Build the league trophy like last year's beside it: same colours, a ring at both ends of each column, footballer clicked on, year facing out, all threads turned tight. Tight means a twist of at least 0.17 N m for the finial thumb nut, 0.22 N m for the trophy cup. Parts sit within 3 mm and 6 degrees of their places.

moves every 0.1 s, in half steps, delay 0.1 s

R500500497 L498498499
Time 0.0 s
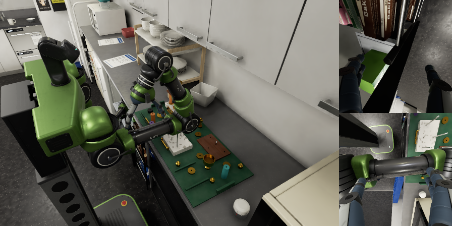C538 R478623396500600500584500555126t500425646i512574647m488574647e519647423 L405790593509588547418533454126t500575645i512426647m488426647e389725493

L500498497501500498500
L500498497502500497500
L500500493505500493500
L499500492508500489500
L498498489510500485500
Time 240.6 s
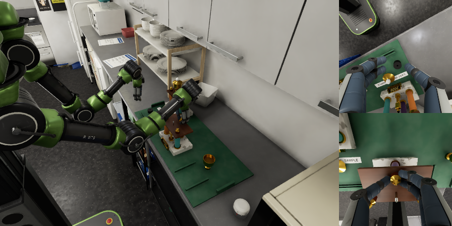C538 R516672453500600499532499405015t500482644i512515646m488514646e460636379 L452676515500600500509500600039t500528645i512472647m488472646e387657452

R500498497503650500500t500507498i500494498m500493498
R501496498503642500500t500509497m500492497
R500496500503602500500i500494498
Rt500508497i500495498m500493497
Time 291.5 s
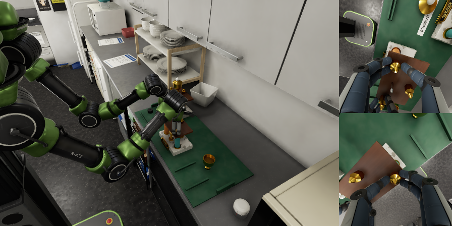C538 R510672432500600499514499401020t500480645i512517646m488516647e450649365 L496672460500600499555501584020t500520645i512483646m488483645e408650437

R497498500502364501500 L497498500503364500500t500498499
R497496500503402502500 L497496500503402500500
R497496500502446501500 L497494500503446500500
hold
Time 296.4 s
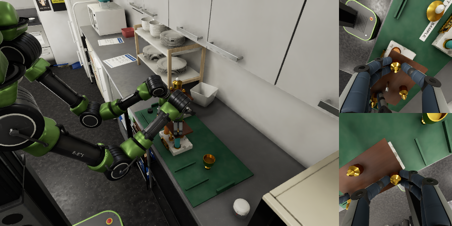C538 R511672432501600499524499403020t500480645i512517647m488517647e451648366 L497672460500600499546501589020t500521645i512484647m488483646e409649436

R496496499502382501500t500501499 L497496500503380500500
R496496499502424501500 L497496500503424500500t500499500
hold
hold
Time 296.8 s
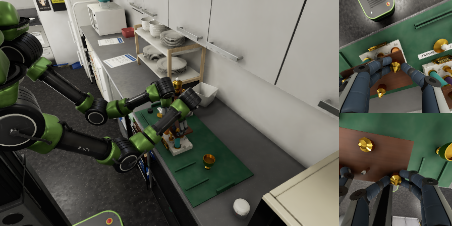C538 R511672432500600500570500429020t500481644i512517647m488517647e457643369 L497672460500600500494500600019t500520645i512484647m488483646e415645436

Lt500499500
hold
hold
hold
L497500500t500499500
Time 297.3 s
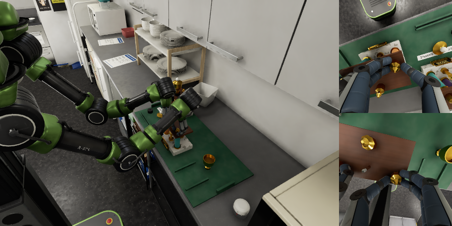C538 R511672432500600500570500429020t500481644i512518647m488517647e457643370 L496672460500600500494500600019t500519645i512484647m488483646e416645436

L497500500
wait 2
R497500500500502500500t500502501i500495500m500495500 L497500500500502500500t500496501i500505500m500504501
R497500500500504500500 L497500500500504500500
Rt500498501i500495500m500495500 Lt500501500i500501500m500499500
R497498500500510500500t500501500i500498499m500499499 L497500500500510500500t500496498i500504498m500503498
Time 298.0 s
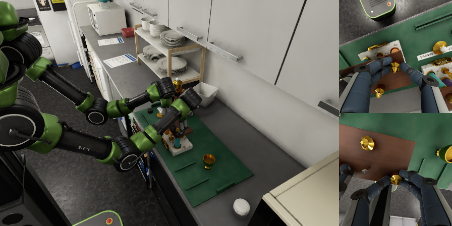C538 R511672432500600500570500428017t500481645i512516647m488515647e457643370 L496672460500600500495500600016t500518646i512485648m488483647e415645436

R497498500500548500500t500506498i500495498m500496498 L498500499500548500500t500491496i500507497m500506497
R497498500500590500500t500511496i500492496m500492496 L500500500500590500500t500488495i500509496m500508497
R497498500500624500500t500511496i500492497m500491497 L498498499500624500500
R498498499501638498500i500491497m500490497 L498498499501638498500t500489496i500509497m500508498
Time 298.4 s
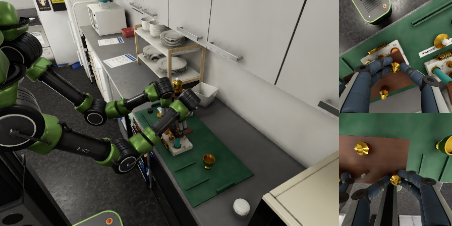C538 R511672432500600499535499406014t500482645i512514646m488514646e453647367 L497672460499600499535501594015t500517645i512486646m488484646e410648436

R498496499501642498500m500491497 L498498499501642498500
R498496499502634497500 L498498499500634497500
R500496500504596498500t500510496 L498496499500596497500m500508497
R500496500502554497500 L498496499500554497500
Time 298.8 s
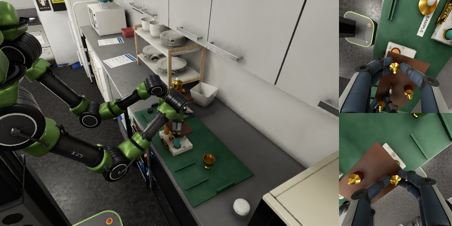C538 R511672432499600499468499405014t500482645i512513646m488513646e445652364 L497672460499600500586501550014t500517645i512486646m488485646e404652439

R498496499501520498500
hold
hold
R498496499
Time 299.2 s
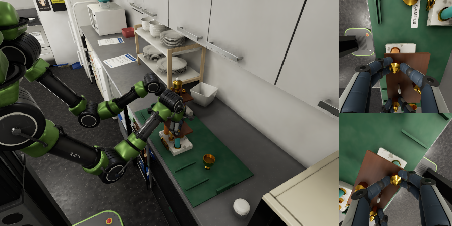C538 R511672433500600500454500411014t500482645i512514646m488513646e444652364 L497672460500600500593500537014t500517645i512486647m488485646e403652439

hold
hold
L497496498
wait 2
R498496499500498500500t500505499i500496499m500496499 L497496498500498500500t500494498i500505498m500504498
R498496499500488500500t500499500i500499500m500499500 L497496498500488500500t500499500i500501500m500500501
R497496498500450500500t500498500i500501500m500501500 L497496498500450500500t500501500i500498500m500498500
R497498498500408500500t500498500i500502500m500502500 L496496499500408500500t500502500i500497500m500497500
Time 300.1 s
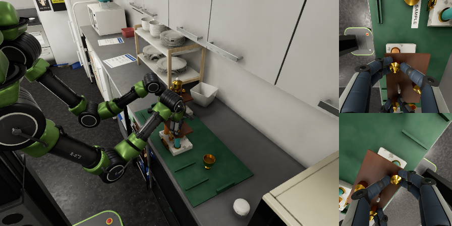C538 R511672433500600500468500405018t500480645i512516647m488515647e445652364 L497672460500600499587501550018t500519646i512485647m488483647e403652439

R497498498500376500500i500501499 L496498499500376500500
R498500499500362500500 L497498500502362501500m500499500
R497498500502358501500 L497500500503358500500
R497498500500364503500 L498498499503364500500t500499499
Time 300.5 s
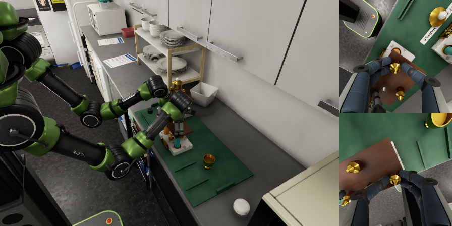C538 R511672432501600499534499406019t500480645i512516646m488516647e453647366 L496672460500600499536501593021t500520645i512483647m488482646e410648436

R496496499500402503500 L497496500503402500500
R496496499502446501500 L497496500503446500500
hold
Li500498500
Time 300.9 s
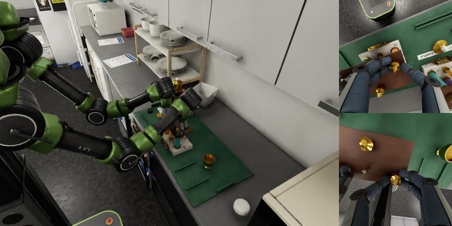C538 R511672432500600500570500429020t500480645i512517646m488516647e457643369 L496672460500600500494500600020t500519645i512483647m488482646e415645436

Rt500502499
Lt500500501m500499500
Rt500502500i500499500
hold
L499500502
Rt500501500
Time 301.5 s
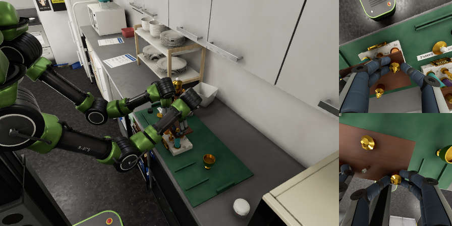C538 R511672432500600500571500429018t500481645i512517646m488516647e457643370 L496672460500600500494500600021t500519645i512481647m488481646e416645436

Lt500501500
Ri500498500
Rt500501500
hold
Rt500502499
R497498500500502500500t500499501i500499500m500494500 Lt500495500i500505500m500505500
R497500500500504500500 L497498498500504500500
Rm500499500 Lt500495500i500506500
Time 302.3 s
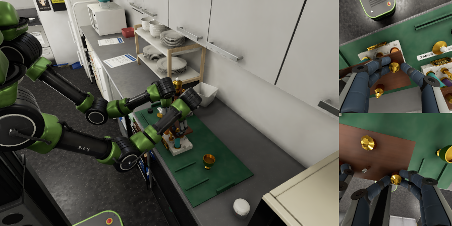C538 R511672432500600500570500428018t500480646i512517647m488515648e457643370 L496672460500600500494500600017t500518646i512483647m488483647e416645436

Rt500504499i500496499m500497498 Lt500499500i500501500m500501500
R497500500500526500500t500509496i500493497m500494496 L498500499500526500500t500494497i500503498m500503498
R497498500500570500500t500508497m500494497 L498500499498570499500t500489495i500506497m500507497
R498498499500610500500i500493498m500493498 L498500499498610499500t500487495i500509497m500509497
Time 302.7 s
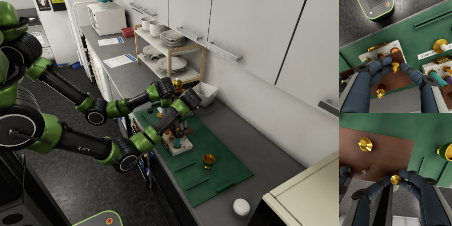C538 R511672432500600500559500419015t500482645i512515646m488514646e456645368 L497672460500600500509500600015t500517645i512485646m488485646e414646436

R498496499500632500500t500507498m500493498 L498498499500632500500i500508497
R498496499501640498500 L498496496501640498500
R500496500501642498500 L498496496501642498500
R500496500502618497500 L498496499500618497500m500507498
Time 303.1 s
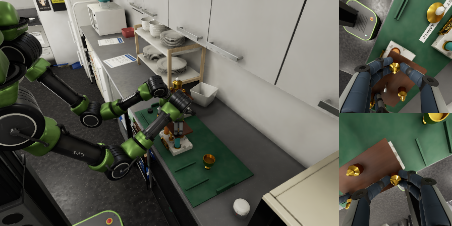C538 R511672432499600499476499403015t500482645i512514646m488514646e447651364 L497672460499600500582501558013t500517645i512486646m488486646e405651438

R500496500502574497500 L498496499501576496500m500506498
R498496499501534498500
Rt500508497i500493497m500492497
Rt500510497i500492497m500491497
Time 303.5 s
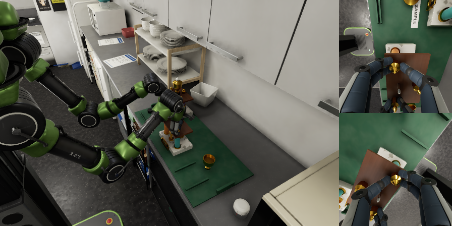C538 R511672433500600500454500411015t500482645i512515647m488514647e444652364 L497672460500600500593500537013t500516645i512486646m488485646e403653439

Rt500510496
Rt500511496i500491497
Rm500490496
Rt500505498i500495498m500495498 Lt500494498i500504499m500504499
R498498499500496500500t500499500i500499500m500499500 L497496498500498500500t500499500i500501500m500501500
R498498499500470500500t500498500i500502500m500502500 L497496498500472500500t500502500i500498500m500498500
R497498498500428500500t500498500i500503500m500503500 L496498499499428502500t500503500i500497500m500497500
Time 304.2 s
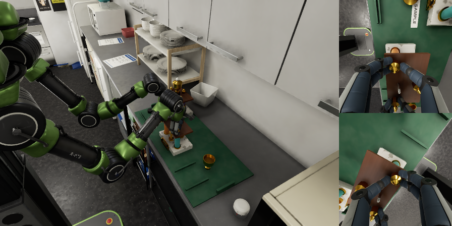C538 R511672433500600500461500408018t500480645i512516647m488516647e445652364 L497672460500600500590500544017t500519646i512484646m488484647e403652439

R497498498500388500500 L496498499499388502500
R497498498500366500500t500499500 L497498500502366501500
R497498500502358501500 L498498499502360501500
R497498500502358501500 L498498499503358500500
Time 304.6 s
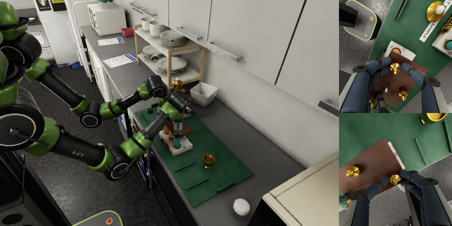C538 R511672432501600499524499403021t500479645i512518647m488517647e451648366 L496672460500600499545501589021t500520646i512482647m488482647e409649436

R497498500503382502500 L497496500503382500500
R497496500502426501500i500501500m500502500 L497496500503424500500
R496496499502466501500t500501500
Li500499500
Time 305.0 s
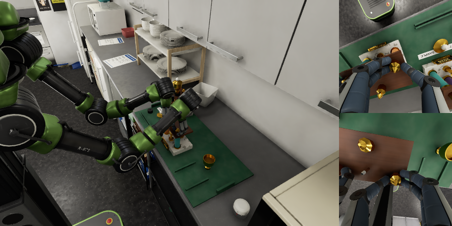C538 R511672433500600500570500428022t500479645i512518647m488518647e457643369 L497672460500600500494500600021t500520646i512482647m488482647e415645436

Ri500501500 Lm500499500
hold
Rt500503500i500496500m500495500 Lt500496500i500504500m500504500
R500500500500502500500t500504500i500495500 L500500500500504500500t500495500i500505500m500505500
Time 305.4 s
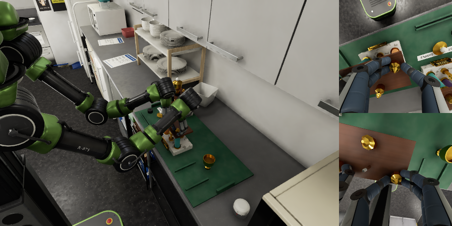C538 R510672432500600500570500429019t500481645i512518647m488517647e457643369 L496672460500600500493500600019t500519646i512483647m488483647e416645436

R500500500500504500500t500504500i500495500m500494500 Lt500495500i500505500m500505500
Rt500499500i500500499m500494500 L497500500500504500500t500501500i500502500m500500499
R497500500498510499500t500503499i500497499m500497499 L497500500500510500500t500495498i500503498m500504498
R498500499498548499500t500508497i500494497m500495497 L498500499500548500500t500490496i500506497m500507497
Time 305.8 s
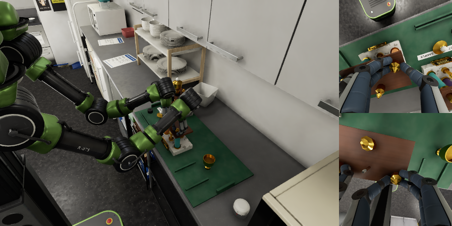C538 R511672432500600500569500427017t500481646i512517647m488514648e457643369 L496672460500600500496500600017t500518646i512485647m488483647e415645436

R499500502498590499500t500511496i500492498m500493497 L500500500500590500500t500487495i500509497m500510497
R498500499500624500500t500509497i500494498m500495498 L498498499500624500500
R498498499501638498500t500509497m500494498 L500498497500638500500
R500498497501642498500 L500498497501642498500
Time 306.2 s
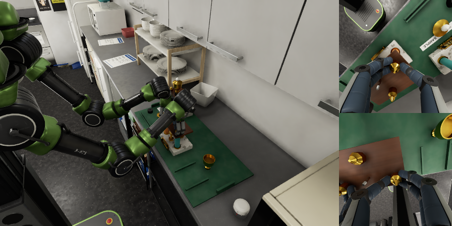C538 R511672433500600499506499400015t500483645i512515646m488514647e451649366 L497672460499600499561501579014t500517645i512486646m488485646e408650437

R500498497501634498500t500510497i500493498 L500498497500636497500i500507497
R500496497504596498500t500511496m500492497 L500496497501596496500
R498496499502554497500i500492498 L498496499500552497500
R498498499501520498500t500509497i500494498m500493498
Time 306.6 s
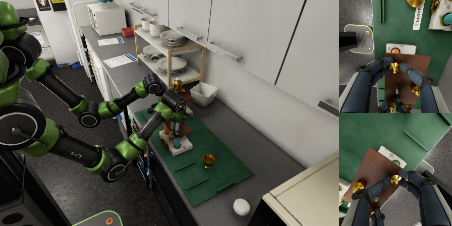C538 R511672433500600500456500410015t500483645i512515646m488514647e444652364 L497672460500600500592500539014t500517645i512486646m488484646e403652439

hold
hold
Rm500493497
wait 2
L498496496
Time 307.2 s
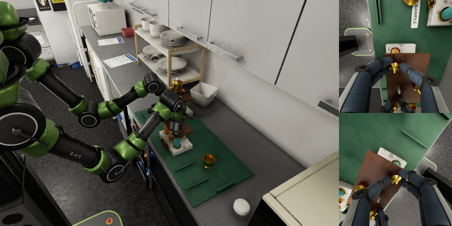C538 R511672433500600500454500411015t500483645i512515647m488514646e444652364 L497672460500600500593500537014t500517645i512486646m488484647e403652439

L496496495
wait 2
R498496496500498500500t500507498i500494498m500494498 Lt500491497i500506498m500507498
R498498496500488500500t500502499i500498499m500498499 L497496498500490500500t500497499i500502499m500502499
R498498496500450500500t500499500i500501500m500501500 L495496497500452500500t500501500i500499500m500499500
R497498498500408500500t500498500i500502500m500502500 L497496498500408500500t500502500i500498500m500498500
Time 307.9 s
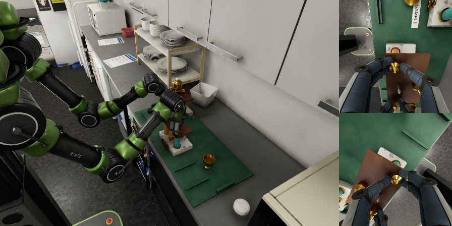C538 R511672433500600499462499408017t500482645i512516647m488515647e445652364 L497672460500600499590501544016t500518646i512485646m488484647e403652439

R497498498500376500500t500498500i500502500m500503500 L497496498500376500500t500502500i500497500m500497500
R497498498502362501500m500502500 L498498499502362501500
R498498499502358501500 L497498500502358501500t500500499
R497496500502364501500 L497498500503364500500t500499499
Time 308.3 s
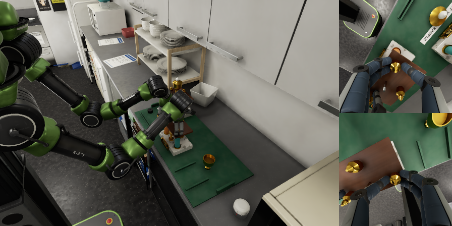C538 R511672432500600499534499406021t500479645i512518647m488517647e453647366 L496672460499600499537502593022t500521646i512483646m488481647e410648436

R497496500502402501500 L497496500503402500500
Rt500501499 L497496500503446500500
hold
Li500499500
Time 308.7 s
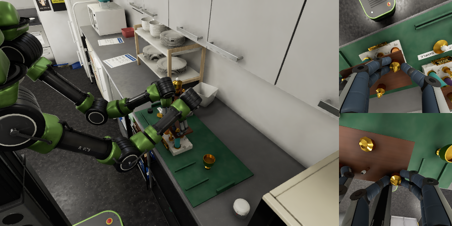C538 R511672432500600500570500429020t500480644i512518647m488517647e457643369 L496672460500600500494500600021t500520645i512483646m488481647e416645436

hold
R497498500500500500500
Li500499500
hold
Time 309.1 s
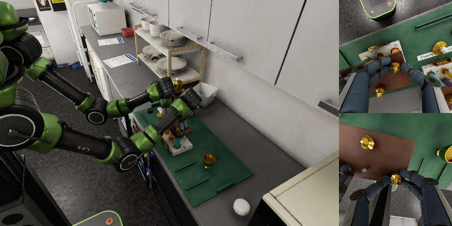C538 R511672432500600500570500429020t500480644i512518647m488517647e457643370 L496672460500600500494500600022t500520645i512482646m488481647e416645436

Rt500500501i500501500m500502500 L499502502
hold
hold
hold
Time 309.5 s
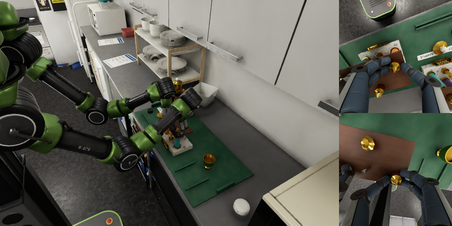C538 R511672432500600500570500429022t500480645i512519647m488519647e457643370 L496672460500600500494500600022t500520645i512481646m488481647e416645436

R497500500500502500500t500503500i500495500m500496500 L498498499500502500500t500497500i500504500m500504500
R497500500500504500500t500504500m500495500 L498498499500504500500t500496501m500505500
Rt500504500i500495500m500495500 Li500504500m500505500
R498498499500510500500t500501500i500499500m500499500 L498498499500510500500t500501500i500500501m500502500
R498500499500546500500t500504498i500496498m500496498 L498500499500546500500t500496498i500503499m500503499
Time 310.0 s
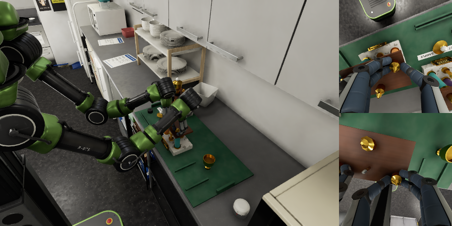C538 R511672433500600500569500427017t500482646i512516647m488516647e457643370 L497672460500600500496500600018t500518646i512483647m488484647e416645436

R498500499500590500500t500509496i500492497m500493497 L498500499500590500500t500491496i500506497m500506497
R498498499500624500500t500512495i500490496m500491496 L497500500500624500500t500487495i500509496m500508496
R498498499501638498500i500492497 L497498498501638498500t500489496m500507497
R498496499501642498500 L497496498500642497500m500507498
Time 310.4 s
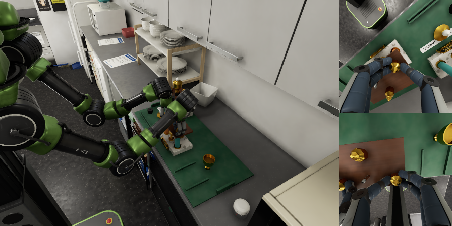C538 R511672433499600499526499403015t500483645i512514646m488515646e451649366 L497672460499600499544501590014t500517645i512485646m488486646e408650436

R498496499501636498500 L497496498500634497500
R498496499502598497500 L498494499500598497500
hold
hold
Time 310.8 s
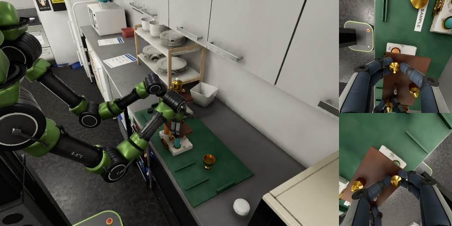C538 R511672433500600500456500410015t500483645i512514646m488515646e444652364 L497672460499600500592501539014t500517645i512485646m488486646e403652439

hold
hold
R497496500500500500500
hold
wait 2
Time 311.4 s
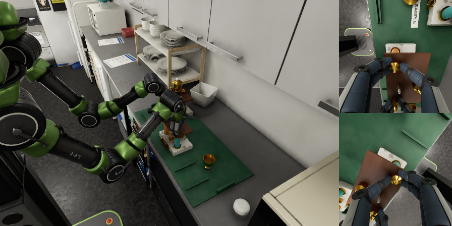C538 R511672433500600500454500411015t500483645i512515646m488516646e444652364 L497672460500600500593500537014t500516645i512485646m488485646e403652439

R497496498
R495494497 L494494498
L494492498
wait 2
R495494497500498500500t500509497i500494498m500493498 L494494498501498498500t500492497i500506498m500506498
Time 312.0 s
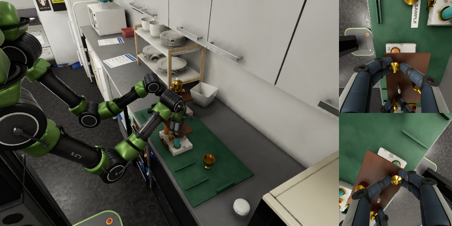C538 R511672433500600500454500411015t500483645i512514646m488515646e444652364 L497672460500600500593501537014t500517645i512485646m488485646e403652439

R494494498500490500500t500503499i500498499m500497499 L494494498501490498500t500497499i500502499m500502499
R494494498500452500500t500499500i500501500m500501500 L494494498500452500500t500501500i500499500m500499500
R494496498500408500500t500498500i500502500m500502500 L493494500500408500500t500502500i500498500m500498500
R496496499500376500500 L496494499500376500500i500498500m500498500
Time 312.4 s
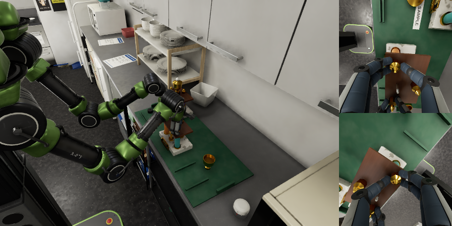C538 R511672433500600499475499403018t500481645i512516647m488516646e446651364 L496672460500600499582501557018t500520645i512484646m488484647e404652438

R497498498500362500500 L497498500502362501500
R498498499502358501500 L497500500502358501500
R498498499502364501500 L499498502502364501500
R497498500502402501500t500501499 L497498500503402500500t500498499
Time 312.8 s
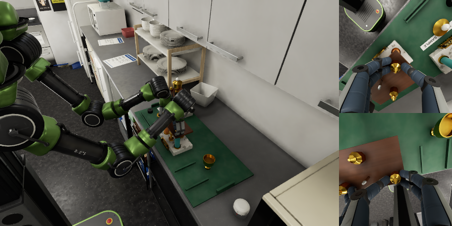C538 R510672432500600499552499415020t500480645i512517646m488517646e455646368 L496672460500600499517501598020t500520645i512483646m488483647e412647436

R497496500502446501500 L497496500503446500500
Lt500499500
Rt500501500
R496498499
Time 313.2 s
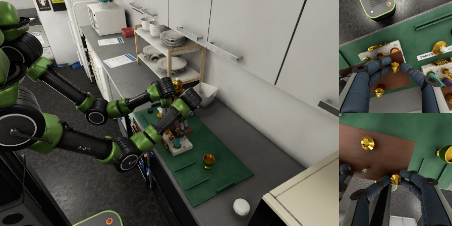C538 R510672432500600500571500429020t500481644i512518647m488517646e457643370 L496672460500600500493500600019t500519645i512483646m488482647e415645436

L498498499
hold
hold
R498500499i500498499
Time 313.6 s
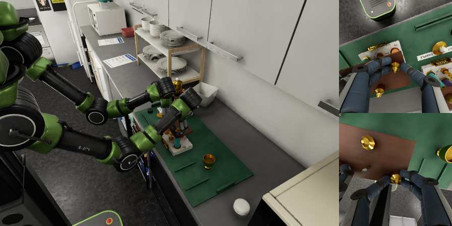C538 R510672432500600500570500429019t500481645i512518646m488517646e457643370 L496672460500600500494500600019t500519645i512483646m488482647e416645436

R498502499
hold
Lt500500499
Lm500501499
Rt500499500
hold
Rt500498501i500501501m500496501 L497500500t500498501i500504500m500499500
R497498500500504500500 L499502502500504500500
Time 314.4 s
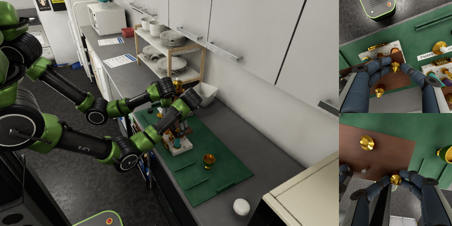C538 R511672432500600500570500429020t500480645i512517646m488517646e457643370 L496672460500600500494500600019t500519644i512483646m488482646e416645436

Rm500495500
Rm500494499 Lt500501500i500500499m500501500
R497498500500526500500t500503499i500497499m500496498 L497500500500526500500t500496498i500503499m500504499
R497498500500570500500t500508497i500494498m500493497 L500500500498570499500t500492497i500506498m500507498
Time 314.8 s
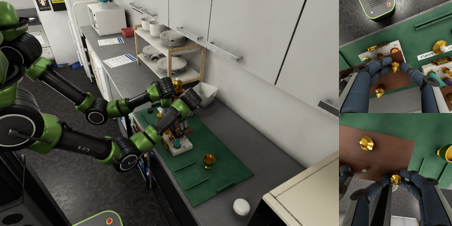C538 R511672432500600500567500426019t500479646i512518647m488514647e457643369 L496672460500600500498500600018t500519645i512484646m488483646e415645436

R499498502500610500500t500512496i500491497m500491496 L500500500498610499500t500491497i500507498m500507498
R497496500501632498500t500509497i500494498m500492497 L498498499500632497500t500494498i500506498m500504499
R497496500501640498500t500506498i500496499m500493498 L498498499501640498500t500493498i500507498m500505499
R498496499501642498500 L498498499501642498500t500494498i500505498m500504499
